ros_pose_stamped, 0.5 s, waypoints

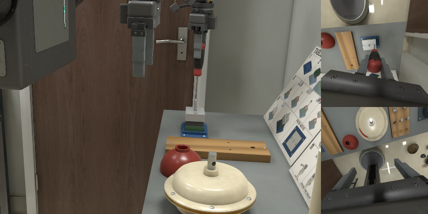R 363 -134 294, 0 0 -100, 0 -100 0, 110. L 466 342 246, 0 0 -100, 26 97 0, 31. Base. Camera 475 -918 444, -9 95 -29, 99 11 4
right_pose: {position: {x: 0.3626, y: -0.1341, z: 0.2938}, orientation: {x: -1.000, y: 0.000, z: 0.000, w: 0.000}}
right_gripper: {position: 0.1100}
left_pose: {position: {x: 0.4657, y: 0.3415, z: 0.2459}, orientation: {x: -0.131, y: -0.991, z: -0.001, w: 0.002}}
left_gripper: {position: 0.0310}
base: {forward: 0.0000, left: 0.0000, turn_left: 0.000}

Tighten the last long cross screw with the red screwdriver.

right_pose: {position: {x: 0.3626, y: -0.1340, z: 0.2941}, orientation: {x: -1.000, y: 0.000, z: 0.000, w: 0.000}}
left_pose: {position: {x: 0.4640, y: 0.3355, z: 0.2805}, orientation: {x: -0.007, y: -1.000, z: 0.000, w: 0.002}}
left_gripper: {position: 0.0215}
base: {forward: 0.0002, left: 0.0000, turn_left: 0.000}
